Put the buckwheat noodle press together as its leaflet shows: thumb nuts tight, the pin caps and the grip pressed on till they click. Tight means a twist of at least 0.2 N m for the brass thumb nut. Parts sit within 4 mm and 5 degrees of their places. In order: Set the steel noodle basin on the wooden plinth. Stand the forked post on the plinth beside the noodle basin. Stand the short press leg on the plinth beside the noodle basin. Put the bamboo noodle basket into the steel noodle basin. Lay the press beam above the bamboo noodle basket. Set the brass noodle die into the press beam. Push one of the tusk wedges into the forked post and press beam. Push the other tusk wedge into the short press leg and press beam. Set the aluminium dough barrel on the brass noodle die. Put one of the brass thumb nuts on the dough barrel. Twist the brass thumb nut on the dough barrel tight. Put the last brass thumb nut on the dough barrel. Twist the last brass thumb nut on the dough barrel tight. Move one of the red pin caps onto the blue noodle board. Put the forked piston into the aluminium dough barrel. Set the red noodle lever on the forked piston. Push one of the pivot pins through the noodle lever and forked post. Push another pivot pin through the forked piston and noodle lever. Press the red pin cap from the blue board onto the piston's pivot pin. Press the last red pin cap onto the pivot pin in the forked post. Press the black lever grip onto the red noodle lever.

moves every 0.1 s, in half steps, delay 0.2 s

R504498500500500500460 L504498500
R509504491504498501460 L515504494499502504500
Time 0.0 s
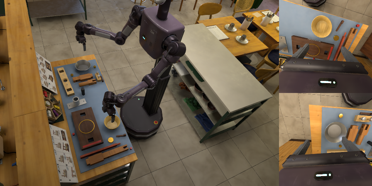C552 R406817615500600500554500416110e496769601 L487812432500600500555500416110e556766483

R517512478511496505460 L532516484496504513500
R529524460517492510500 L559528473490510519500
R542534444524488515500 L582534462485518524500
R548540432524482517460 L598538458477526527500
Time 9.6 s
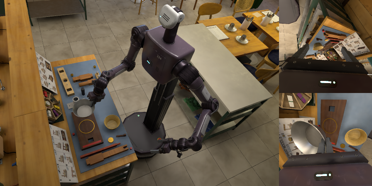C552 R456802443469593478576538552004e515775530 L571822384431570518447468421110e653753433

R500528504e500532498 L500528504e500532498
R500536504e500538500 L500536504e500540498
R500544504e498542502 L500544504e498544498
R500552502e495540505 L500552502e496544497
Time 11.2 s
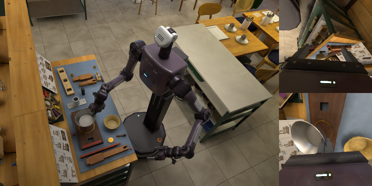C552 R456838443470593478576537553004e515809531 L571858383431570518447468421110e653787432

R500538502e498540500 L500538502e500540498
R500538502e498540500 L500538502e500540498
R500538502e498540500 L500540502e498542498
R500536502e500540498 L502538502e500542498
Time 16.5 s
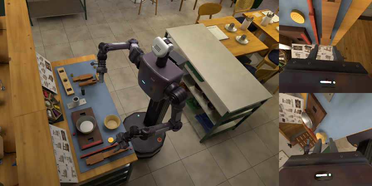C552 R463822516505570428527568568025e523783601 L498845384436571470542500409047e614826432

hold
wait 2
R504498498 L504498498
L505498495
hold
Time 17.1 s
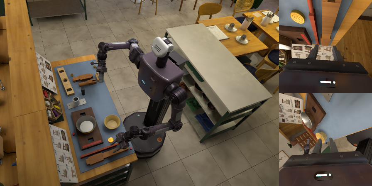C552 R462822516505570429527568568025e523783601 L498845384436571470542500409047e614826432

hold
L492518497
L481536492
L476544487502500500500
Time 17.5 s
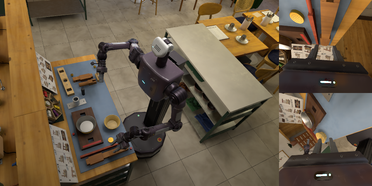C552 R463822516505570429527568568025e523783601 L498846384436571470542500409047e614825432

L476546487
L479542491
L483538492
L487530492
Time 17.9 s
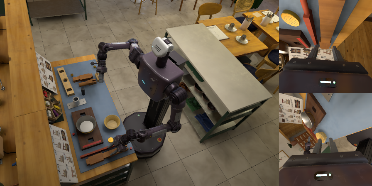C552 R462822516505570429527568568025e523783601 L492856381436571471542500409047e611825428

L489526493
L487524494
L487524496
L491522495
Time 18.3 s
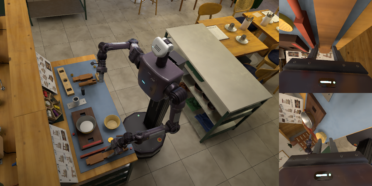C552 R463822516505570429527568568025e523783601 L489863379436571471542500409047e608825427

L493520495
L496512497
hold
hold
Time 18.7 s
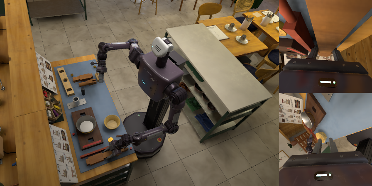C552 R463822516505570429527568568025e523783601 L486868378436571471542500409047e606825426

L502498500500500500460
L502498500500500500460
L502498500500500500460
hold
L504500500500500502460
L502500502500500502490
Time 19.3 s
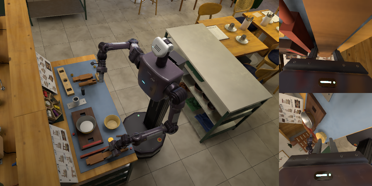C552 R463822516505570429527568568025e523783601 L486868378436571471542500409040e605825426

L502500502500500500490
L502500502500500500490
hold
hold
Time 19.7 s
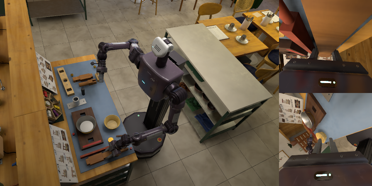C552 R463822516505570429527568568025e523783601 L486868378436571470542500409040e606825426

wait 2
L502478500498502500500
L502458500496508502500
L498452498485522508500
L498464502473536513500
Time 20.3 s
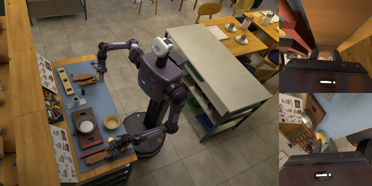C552 R462822516505570429527568568025e523783601 L486864378435570471540499408040e606825426

L498472502468544516500
L497472504466548516500
L495470505462548517500
L495470507460548517500
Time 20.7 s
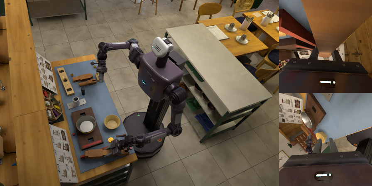C552 R463822516505570429527568568025e523783601 L485857379420557480510479403040e613822419

L497472506460546517500
L497472506460544517500
L495472509458544517500
L497474508456542518500
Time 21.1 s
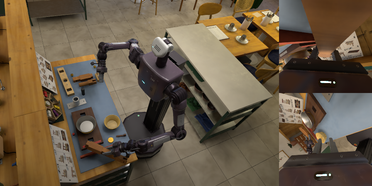C552 R463822516505570429527568568025e523783601 L483852381409542496480450416040e617817409

L497474508456542520500
L495474511456542520500
L495474511456540520500
L495474511456540520500
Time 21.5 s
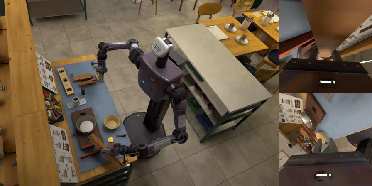C552 R463822516505570429527568568025e523783601 L482846383406531515466422448040e616811400

L497474510456540520500
L495474511454538522500
L495476511454538522500
L498476512454540522500
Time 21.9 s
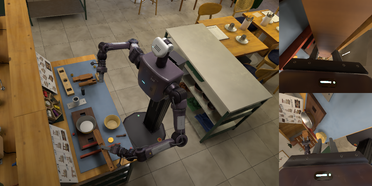C552 R463822516505570429527568568025e523783601 L480841385409525534470405489040e611805392

L497476510456538522500
L497478510456538522500
L497478510454538522500
L497476510455538524500
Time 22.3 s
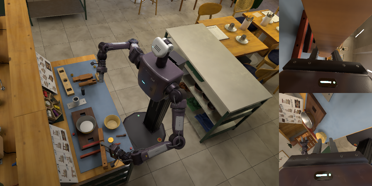C552 R463822516505570429527568568025e523783601 L479837388419526552488405530040e603796384

L497476510457540524500
L497476510456540522500
L495476511456540522500
L497478510457540524500
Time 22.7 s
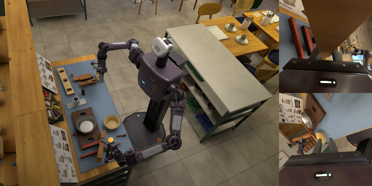C552 R463822516505570429527568568025e523783601 L478832390432534565517422560040e593786378

L497476508459542523500
L497476508458542521500
L495474509458542521500
L497474508458544521500
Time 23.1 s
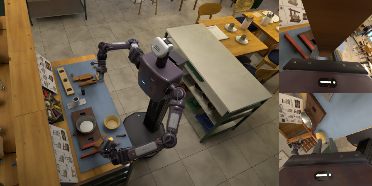C552 R463822516505570429527568568025e523783601 L476828392447546571550450570040e582773375

L497470506460544521500
L495470507462544521500
L495472507464542521500
L495474507470536518500
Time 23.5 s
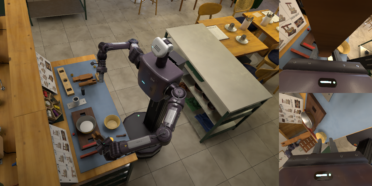C552 R463822516505570429527568568025e523783601 L475822393462561570578481559040e571759376

L499478504477528513500
L500484502487518508500
L502492502494508503500
L502496502
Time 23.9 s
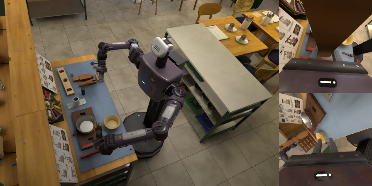C552 R463822516505570429527568568025e523783601 L474818394471570565591499542040e565750379

hold
hold
L504498500500500502500
hold
L493496509
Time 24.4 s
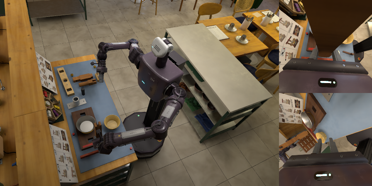C552 R463822516505570429527568568025e523783601 L473818394471571565591500541040e565749379

L473496524
L454498538
L443500545
L445500543
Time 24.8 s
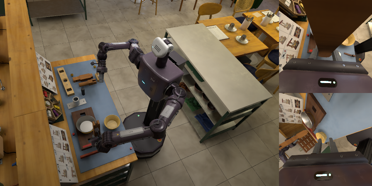C552 R463822516505570429527568568025e523783601 L467818398471570565591500541040e560750382

L456504536
L471508524
L486514514
L497520506
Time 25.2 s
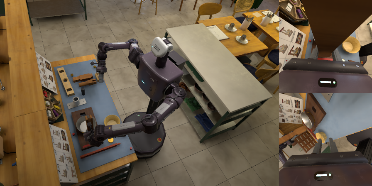C552 R462822516505570429527568568025e523783601 L456820406471571565591500541040e550752390

L502520502
L504518500
L504518500
L504518501
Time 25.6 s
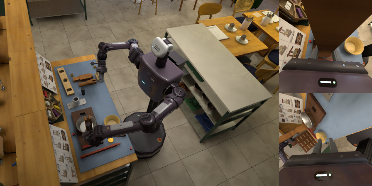C552 R463822516505570429527568568025e523783601 L455825407471570565591500541040e548754391

L504514501
L506514499
L506516499e488516514
L504520501
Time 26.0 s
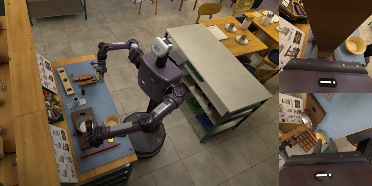C552 R463822516505570429527568568025e523783601 L455829407471571565591500541040e548757392

L502524502
L504520501
L504508501
hold
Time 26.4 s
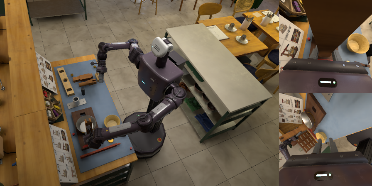C552 R462822516505570429527568568025e523783601 L455834407471570565591500541040e546760394

L504500500
hold
L504498500
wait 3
L504496500
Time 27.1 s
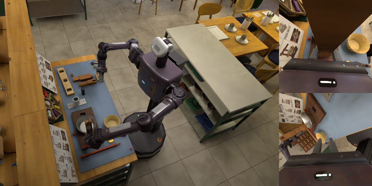C552 R463822516505570429527568568025e523783601 L455834407471570565591500541040e546760394

hold
hold
hold
L504498501500500500512
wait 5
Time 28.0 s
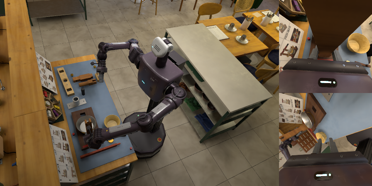C552 R463822516505570429527568568025e523783601 L455834407471570565591500541052e546760394

R500492502498502502500 L506494497
R496470513491506507500 L512478484
R489446524484512516500 L518460470
R484428534477516523500e561520488 L524450463500496500500
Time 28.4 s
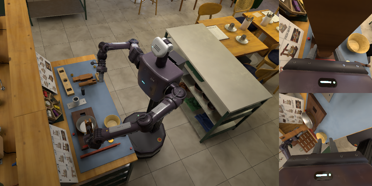C552 R462819517502568426527571565025e526784601 L456832406471570565591500541052e546759393

R479414541471518526500e569506491 L532446462501492496500
R474400550467522528500e568512483 L548452462506480487500
R471390556462522533540e561532470 L567460468510468481500
R473388558460522535540 L592474475513460476500
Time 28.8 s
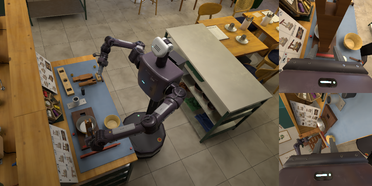C552 R456801526479549416520587546025e542787598 L462821397469571564587495549052e554753386

R473388560460522533540 L610482480515456474500
R476386565458522533540 L619490485515454476500
R477384571456520534540 L622494489515452478500
R475384576456520534532 L622498493518452480500
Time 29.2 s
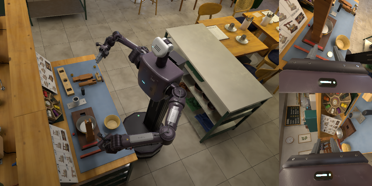C552 R450776540456514411501599515046e550797589 L485817392461571559564474573052e585758372

R477386577456520536500 L622500493518452480500
R480388581454518536500 L622502491520452481500
R482390585454518534500 L620500489518452484500
R487392588454518534500 L620502489518452486500
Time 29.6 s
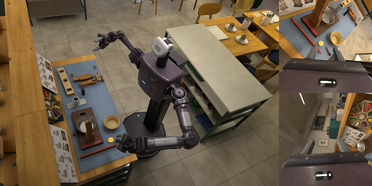C552 R445751557445472421475595484078e543809580 L512817390450570551527457586052e620760373

R489394592454516534500 L622504491519452488500
R492400598454516534500 L622506489517450490500
R495404603454516534500 L622508489517450490500e611448597
R499412609454516534500 L617510488515452492500e591452604
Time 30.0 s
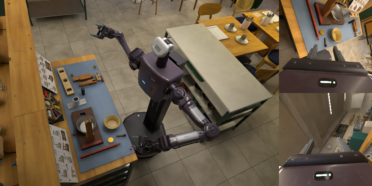C552 R443728577449435444449576459078e527817571 L539818387440570539489445583052e649750388

R506422612452516536500 L609510488513456494500
R511434620452514536500 L596512490513462494500
R517448625454514534500 L577512490510468497500
R524466630454514532500e413476466 L556508493506476497500
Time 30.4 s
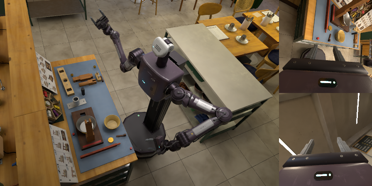C552 R444711602465409477428542445078e506817564 L563821385432569525460437567052e666740410

R532486631452514532500 L538504497504486500500
R538510628452514534500 L520504498502494500500
R541530624454512534500
R544552615454512532500
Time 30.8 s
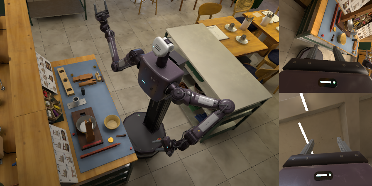C552 R450708631489401513416502446078e489811557 L571822384430569518452436559052e669737419

R543564600455512530500
R527544559472508520500
hold
hold
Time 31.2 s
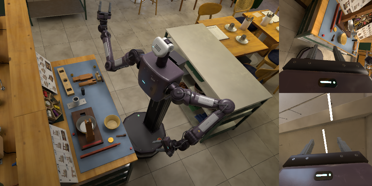C552 R458720651511409541415470456078e479806551 L571822384430570518452436560052e669737419

hold
hold
hold
hold
L500500502
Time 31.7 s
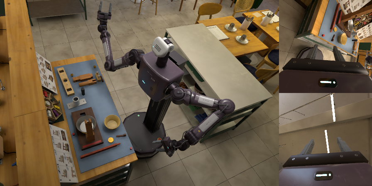C552 R458720651511410542415469457078e479805551 L571822384430570518452436560052e669737419

hold
hold
hold
R522546532479506513500 L502498500
R538594560461510527500 L504496500
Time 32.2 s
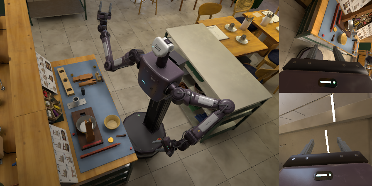C552 R458720651511410542415469457078e479805551 L571822384430570518452436560052e669737419

R530618551455512530500
R522626530453512530500
R509630507451510530500
R500628486451510528500e455440427
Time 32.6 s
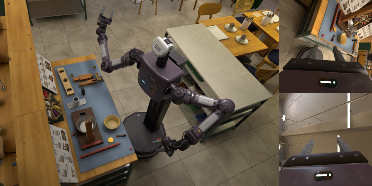C552 R464744661532432566422442478078e470799540 L571822384430570518452436560052e669737419

R490622465453510528500
R479614448453510528500
R470604437453510526500 L502498502
R463598428453510524500
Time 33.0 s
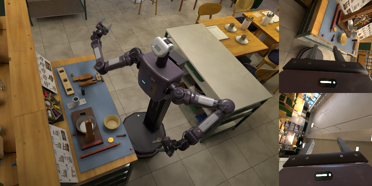C552 R461772654549468581436424509078e462785524 L571822384431570518452436560052e669737419

R458592421450508522500
R455586417450506522500
R453580413452506522500
R451578409452504522500
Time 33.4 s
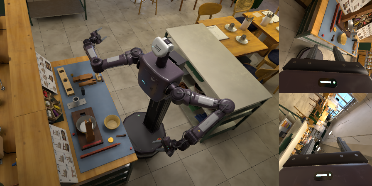C552 R451793636556508583451423541078e458765512 L571822384430570518452436560052e669737419

R448576408452504520500
R446572406452502518500
R444570404452500518500
R446568402452500518500
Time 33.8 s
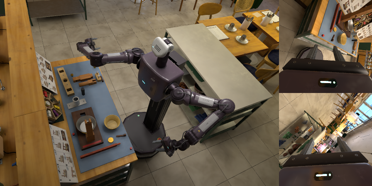C552 R439810615553545572462437568078e457746510 L571822384430569518452436560052e669737419

R443566400452498518500
R443564398454494518500
R443562398454492518500e503460542
R441560398454492516500
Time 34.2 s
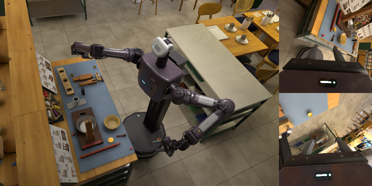C552 R427825593544574551467460586078e458733516 L571822384430569518452436560052e669737419

R444558402456490516500
R449556410460490515500
R461548428467490512500
R473542447475492511500
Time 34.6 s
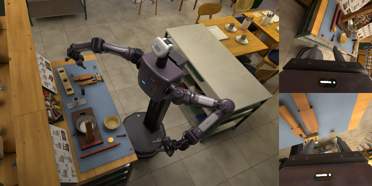C552 R414838571532591526464486592078e458730526 L571822384430569518452436560052e669737420

R481538460479494509500
R484532468483494506500
R492518483491496505500
hold
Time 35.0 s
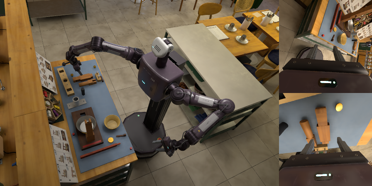C552 R408846560525596512459499591078e456734531 L571822384430569518452436560052e669737420

R502498500
hold
R502502502
R504520503
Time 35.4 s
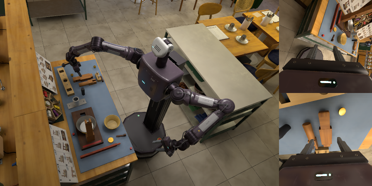C552 R408847559524597511459500591078e456734531 L571822384430569518452436560052e669737420

R507540505e491538495
R509552507e489556495
R509558505498500500500e489560495
R511560505e494560499 Le500506496
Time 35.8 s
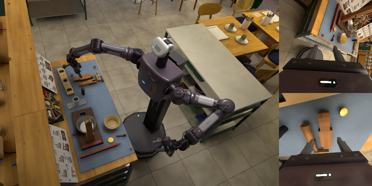C552 R409855560524596511458500591078e455741530 L571822384430569518452436560052e669737419

R513556506e494558501
R511544505e500548502
R506528503e498534502
R504514501e502520500
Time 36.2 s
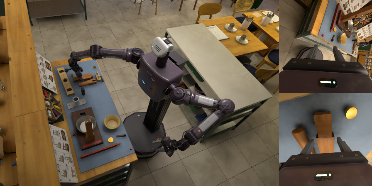C552 R411867561524596511459500591078e454753530 L571822384430569518452436560052e669737420

hold
hold
R502498500500500500460
R502498500500500500460
R502498502500500500460
